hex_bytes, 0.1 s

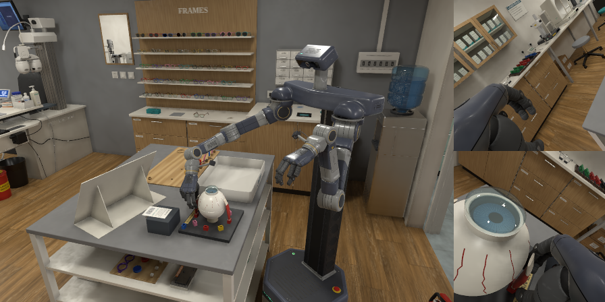R -159 758 1212, 12 99 -3, -24 0 -97, 28, tips 15 24 125, 24 65 125, 6 67 125, -10 41 59, -22 40 53. L 202 518 973, -32 92 -21, 73 38 56, 38, tips 15 -20 124, 24 -73 125, 6 -73 125, -10 -40 66, -21 -39 60. Base. Camera 1688, -1 38 93, 100 2 0

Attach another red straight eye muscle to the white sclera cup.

80780273080080080083A800800800800800800800800800800800800800800800800800800800800800990800800800800800800800800800800800800800800800800800800
